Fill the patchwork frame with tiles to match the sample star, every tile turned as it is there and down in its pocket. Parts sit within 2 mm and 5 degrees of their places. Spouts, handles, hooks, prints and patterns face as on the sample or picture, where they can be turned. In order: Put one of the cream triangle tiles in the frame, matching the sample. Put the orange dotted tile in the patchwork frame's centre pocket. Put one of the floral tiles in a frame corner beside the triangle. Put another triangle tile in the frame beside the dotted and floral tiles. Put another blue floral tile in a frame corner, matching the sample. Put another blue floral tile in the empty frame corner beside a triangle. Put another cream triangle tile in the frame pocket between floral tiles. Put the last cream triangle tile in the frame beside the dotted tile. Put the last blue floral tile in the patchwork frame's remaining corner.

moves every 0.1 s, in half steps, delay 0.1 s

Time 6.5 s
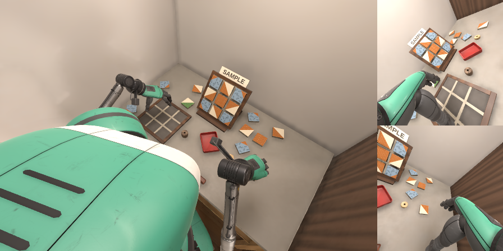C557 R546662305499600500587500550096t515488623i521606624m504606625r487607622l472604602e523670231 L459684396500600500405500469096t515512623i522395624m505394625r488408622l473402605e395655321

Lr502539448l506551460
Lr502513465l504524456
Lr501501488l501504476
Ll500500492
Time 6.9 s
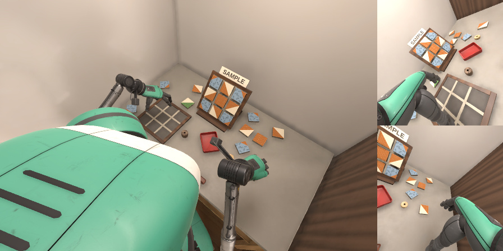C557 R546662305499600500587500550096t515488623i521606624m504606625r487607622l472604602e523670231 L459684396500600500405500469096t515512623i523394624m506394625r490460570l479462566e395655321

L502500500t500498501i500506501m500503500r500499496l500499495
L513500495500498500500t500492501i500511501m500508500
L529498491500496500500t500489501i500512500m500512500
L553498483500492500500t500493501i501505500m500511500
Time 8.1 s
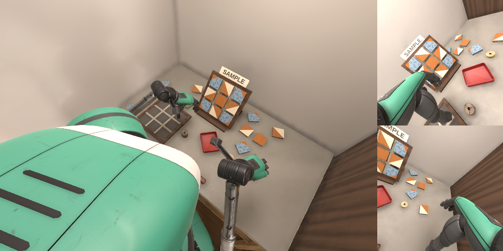C557 R546662305500600500587500550096t515488623i521606624m504606625r487607622l472604602e523670231 L500683385500600500413500451073t515497625i524409626m506409625r490460566l479461560e412662336

L611498483500486498500
L612498486501488498500
L613498488502488500500
L612498493500488500500
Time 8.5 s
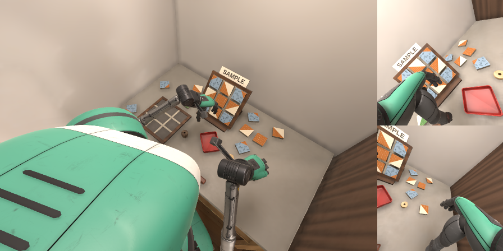C557 R546662305500600500587500550096t515488623i521606624m504606625r487607622l472604602e523670231 L524683381500600500418500443074t515498624i523409626m506408625r490460566l479461560e432666344

L613498497500488498500
L614498501500488498500
L614498502500488498500
L613498505500488498500
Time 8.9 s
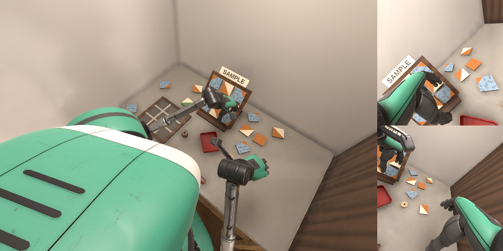C557 R546662305500600500587500550096t515488623i521606624m504606625r487607622l472604602e523670231 L548683381499600500423499436074t515498624i523409626m506408625r490460566l479461560e456665346

L612502503500488498500
L608514504501490498500
L596530503501492498500
L560564501500494498500
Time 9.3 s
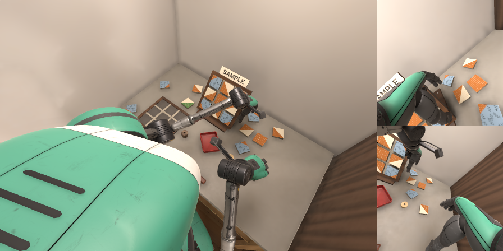C557 R546662305499600500587500550096t515488623i521606624m504606625r487607622l472604602e523670231 L571684382500600500429500430074t515498624i523409626m506408625r490460566l479461560e476659344

L525594500
L502602501
L498590499e490510494
L498566499e490504500
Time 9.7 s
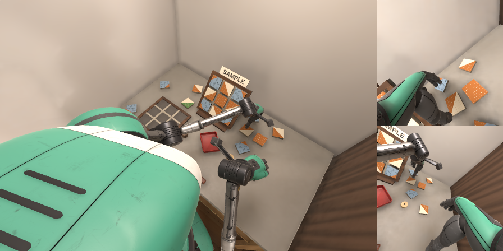C557 R546662305499600500587500550096t515488623i521606624m504606625r487607622l472604602e523670231 L576702382500600500430500428074t515498624i523409626m506408625r490460566l479461560e477660341

L498542500e494500508
L500520500e496498507
hold
L498500500
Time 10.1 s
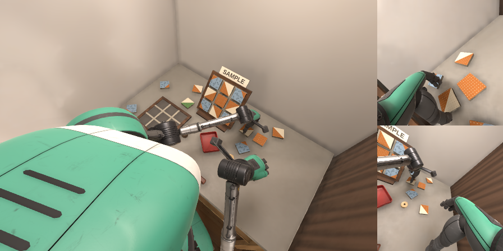C557 R546662305499600500587500550096t515488623i521606624m504606625r487607622l472604602e523670231 L576709382500600500430500429074t515498624i523409626m506408625r490460566l479461560e477660342

hold
hold
hold
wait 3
L496516499
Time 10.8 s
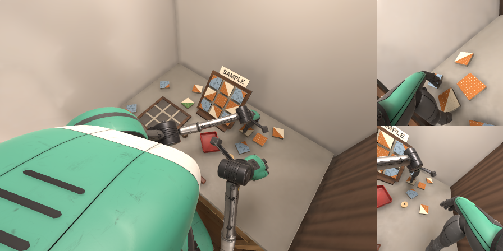C557 R546662305499600500587500550096t515488623i521606624m504606625r487607622l472604602e523670231 L576710382500600500430500428074t515498624i523409626m506408625r490460566l479461560e476660342

L492532500
L492538500500502502500
L496532501
L498526500
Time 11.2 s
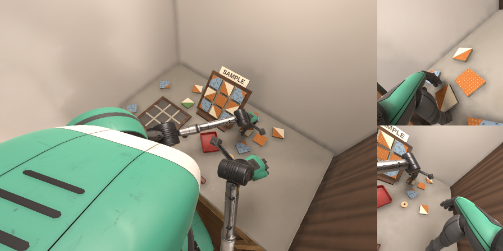C557 R546662305499600500587500550096t515488623i521606624m504606625r487607622l472604602e523670231 L575716382499600500429500429074t515498624i523409626m506408625r490460566l479461560e476661341

L500518500
L500512498
L500508498
hold
